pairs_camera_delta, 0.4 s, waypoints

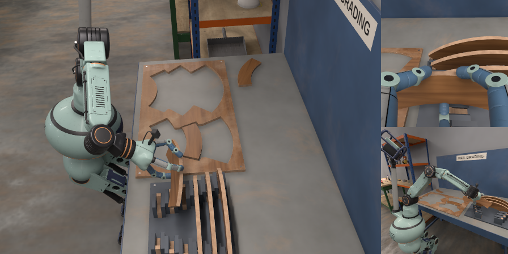R -41 115 1322, 88 31 37, -17 91 -37, 59, tips 0 -31 145, 24 15 145, -47 27 146. Base. Camera 1115, -5 -76 -65

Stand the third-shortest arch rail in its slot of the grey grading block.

position x=+5 y=+55 z=-65 rotation rx=-0.7 ry=+17.8 rz=-18.2 grip=-16 thumb thumb_x=-1 thumb_y=+3 thumb_z=+0 index index_x=-9 index_y=+3 index_z=-2 middle middle_x=+22 middle_y=-11 middle_z=-3
